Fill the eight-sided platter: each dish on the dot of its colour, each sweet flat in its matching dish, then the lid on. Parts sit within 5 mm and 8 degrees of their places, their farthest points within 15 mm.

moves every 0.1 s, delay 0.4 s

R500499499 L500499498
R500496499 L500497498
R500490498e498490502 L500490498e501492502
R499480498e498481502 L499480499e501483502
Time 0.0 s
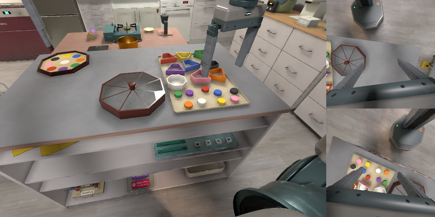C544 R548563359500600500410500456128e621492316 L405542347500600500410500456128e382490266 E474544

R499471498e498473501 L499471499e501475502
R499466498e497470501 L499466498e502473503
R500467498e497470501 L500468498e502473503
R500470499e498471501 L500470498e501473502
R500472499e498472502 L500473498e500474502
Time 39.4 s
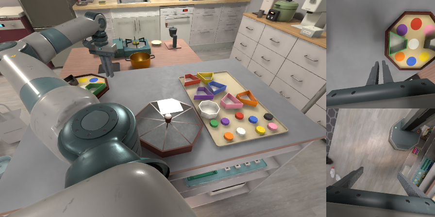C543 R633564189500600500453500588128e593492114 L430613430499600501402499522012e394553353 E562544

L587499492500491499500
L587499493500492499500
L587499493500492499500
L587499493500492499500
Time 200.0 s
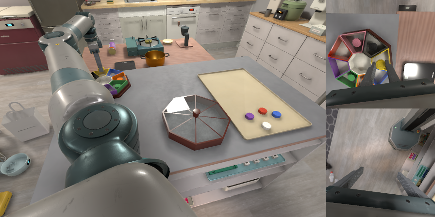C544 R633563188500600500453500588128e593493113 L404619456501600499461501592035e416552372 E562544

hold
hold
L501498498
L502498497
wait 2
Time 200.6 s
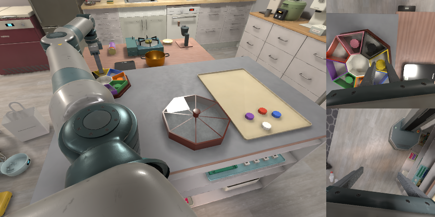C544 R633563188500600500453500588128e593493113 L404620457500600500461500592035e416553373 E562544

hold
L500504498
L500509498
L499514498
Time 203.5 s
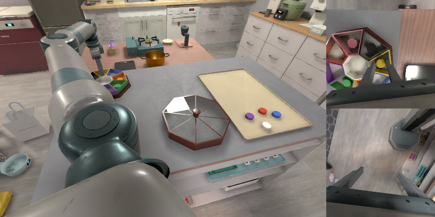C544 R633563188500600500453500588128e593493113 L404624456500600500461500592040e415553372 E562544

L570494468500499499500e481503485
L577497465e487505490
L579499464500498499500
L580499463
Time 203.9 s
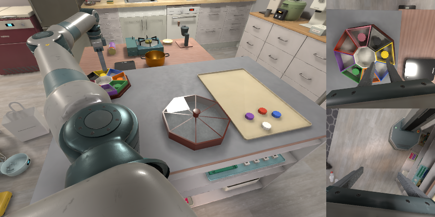C544 R633563188500600500453500588128e593493113 L414614452499600500461500592045e410551369 E562544

L580500463499498499500
L581499463
L581499463
L581499463499499499500
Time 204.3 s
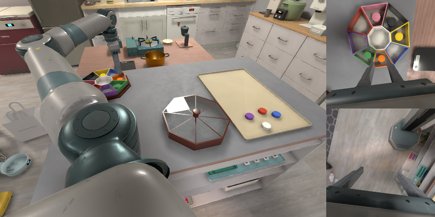C544 R633563189500600500453500588128e593493113 L438613442499600501459499591045e405552364 E562544

L581499463499498499500e527504521
L580500463
L579499463499498499500
L579499463
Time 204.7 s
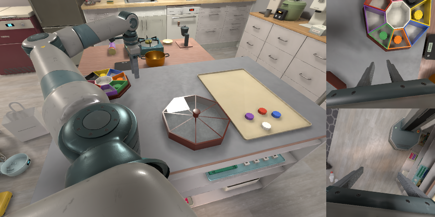C544 R633564189500600500453500588128e593493113 L465613431499600501458499591045e408551367 E562544

L579499463500498499500
L579499464
L579499464
L579499464499499499500
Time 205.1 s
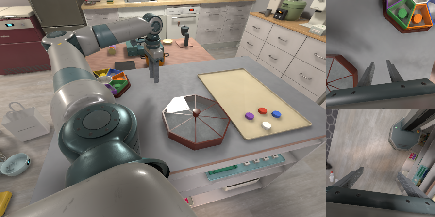C544 R633563189500600500453500588128e593492113 L491613420499600500456499590045e417552374 E562544

Re501500500 L579499464499498499500e567501522
L579499464e570500519
L579498465e573499516
L579498464500499499500e576500512
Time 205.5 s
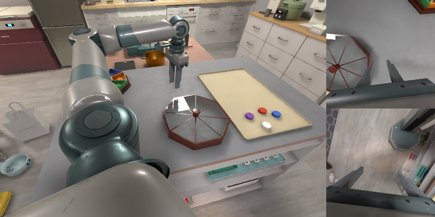C544 R633563188500600500453500588128e593492113 L517613408499600501455499589045e434553383 E562544

L578499464e578501507
L578499464500498500500e580501503
L578499464e581501498
L579499464500498499500e582501492
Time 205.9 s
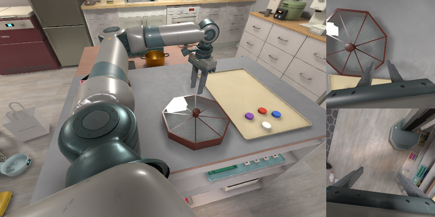C544 R632563188500600500453500588128e593493113 L543613397500600500453500588045e456553390 E562544

L577500465e580500488
L575501466501499499500e578500483
L567509470e569502481
L554521475e555509482
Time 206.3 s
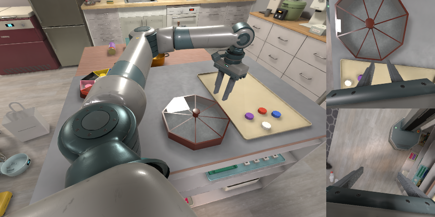C544 R632563188500600500453500588128e592493113 L569613386499600499451500587045e482553391 E562544

L537530483
L520533490
L509526496
L502515499
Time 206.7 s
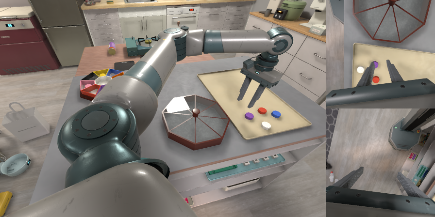C543 R632563188500600500453500588128e592493113 L594614375499600500450500587045e507553387 E562544

hold
hold
hold
hold
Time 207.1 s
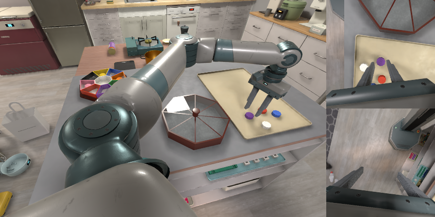C543 R632563188500600500453500588128e592493113 L601623372499600500450499587045e517557384 E562544

L499500500
hold
L498500501
L498500501
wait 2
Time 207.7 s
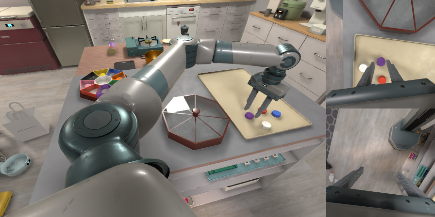C543 R632563188500600500453500588128e592493113 L601625372500600500450500587045e517558384 E562544

hold
L499504500
L499508500
L499513500
L499514499
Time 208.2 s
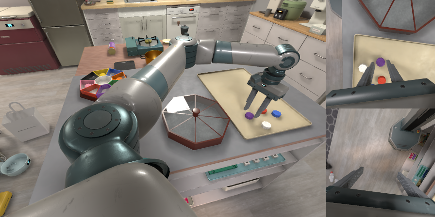C543 R632563188500600500453500588128e592493113 L601625372500600500450500587045e516558384 E562544

L499513499
L499510500
hold
L499502500
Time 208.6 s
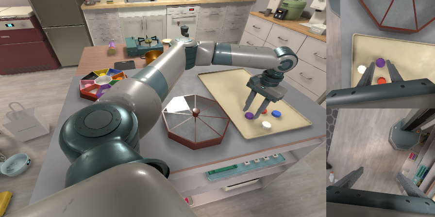C543 R632563188500600500453500588128e592493113 L601628372500600500450500587045e517560384 E562544

hold
L499499499500500500497
hold
L499499500
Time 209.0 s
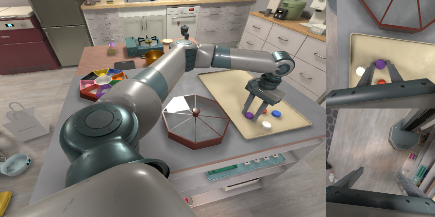C543 R632563188500600500453500588128e592493113 L601631372500600500450500587045e516562383 E562544

hold
L499499500500500500497
hold
L499499500500500500497
hold
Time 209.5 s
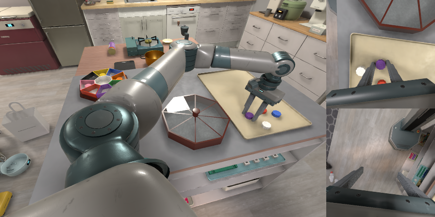C543 R632563188500600500453500588128e592493113 L601632372500600500450500587042e517562383 E562544

L499499500500500500497
hold
hold
hold
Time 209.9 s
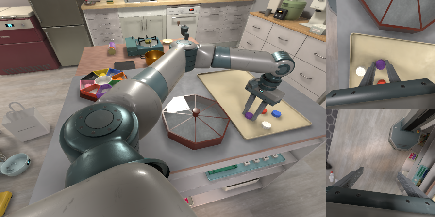C543 R632563188500600500453500588128e592493113 L601632372500600500450500587036e517562383 E562544

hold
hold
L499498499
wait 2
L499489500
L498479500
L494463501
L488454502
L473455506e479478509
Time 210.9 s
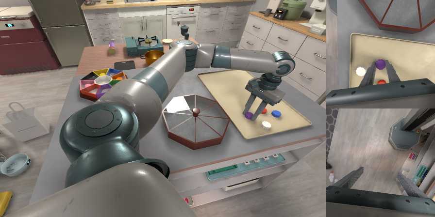C543 R632563188500600500453500588128e592493113 L601631372500600500450500587035e517562383 E562544

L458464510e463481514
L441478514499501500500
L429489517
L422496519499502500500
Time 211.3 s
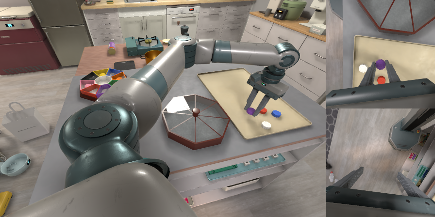C543 R632563188500600500453500588128e592493113 L600622372500600500450500587036e515558384 E562544

L419498520
L418499519500502500500
L417499519
L417499519500502501500
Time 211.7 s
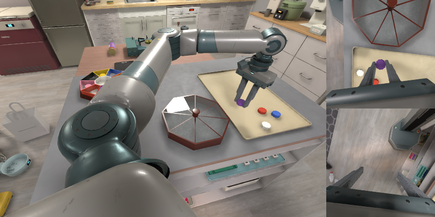C543 R632563188500600500453500588128e592493113 L586614376500600500451500587035e499553389 E562544

L418499519
L418499519500502501500
L418500519500502501500
L418499519
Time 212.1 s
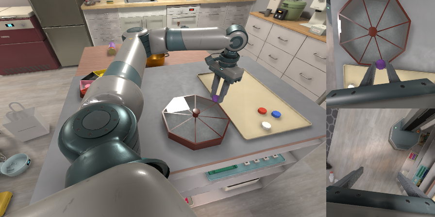C544 R632563188500600500453500588128e592493113 L560613382501600500453500588035e472554392 E562544

L418499519500502501500
L418499519
L418499518500502501500e432497463
L418499518e437500461
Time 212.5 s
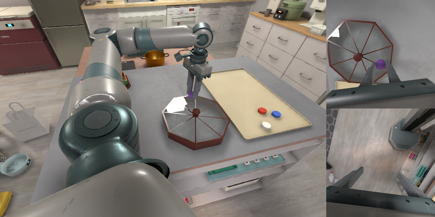C544 R632563188500600500453500588128e592493113 L534613388501600500454500589035e445553387 E562544

L418499519500502500500
L418499519
L418499519500502500500
L418499519500502501500e457501458
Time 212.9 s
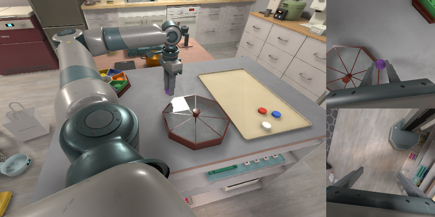C544 R632563188500600500453500588128e593493113 L507613395500600500456500590035e421551376 E562544

L418499519
L419499519500502501500
L419499518
L419499518e477500469
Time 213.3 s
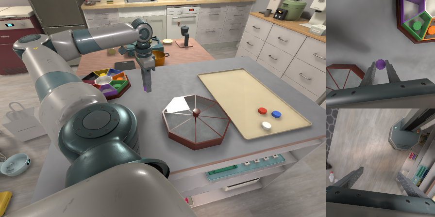C543 R633563189500600500453500588128e593493113 L480613401501600500458501591035e402551361 E562544

L422499517e481503473
L432503515
L445509512
L463516508
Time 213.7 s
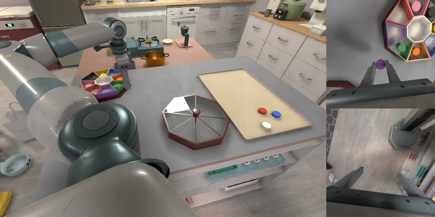C543 R633563189500600500453500588128e593493113 L453613408501600499460501592035e391551348 E562544

L479520504
L490516501
hold
hold
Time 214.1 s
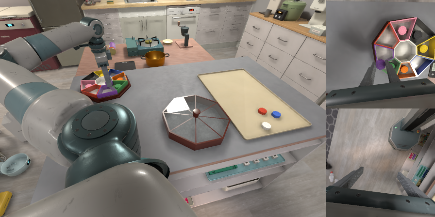C543 R633563189500600500453500588128e594493114 L427615414501600499461501592035e385552341 E562544

L500499499
hold
hold
hold
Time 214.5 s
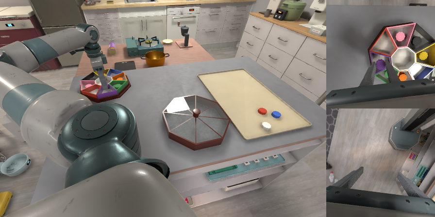C543 R633564189500600500453500588128e593493114 L421620415500600499461501592035e384553339 E562544

hold
L501499498
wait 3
L499504499500501500500
L499509499
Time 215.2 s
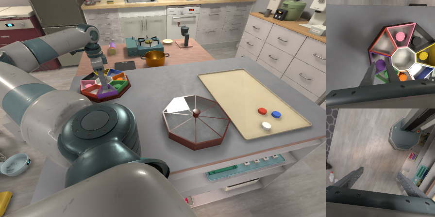C543 R633564189500600500453500588128e593493114 L422621415500600500461500592035e384553339 E562544

L499514499
L500517499
L500517499
L500516499
